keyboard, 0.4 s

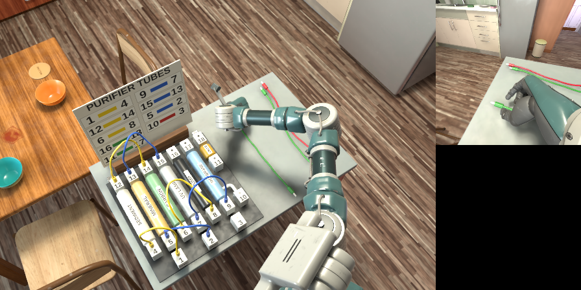R 38 1238 881, -33 83 44, 85 7 52, 11, tips 15 28 124, 16 66 126, 6 43 74, -10 40 66, -22 39 60. Base. Camera 2092, 0 87 50, 100 1 0

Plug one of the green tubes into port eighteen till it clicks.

> f13 w8 i3 q1 l1
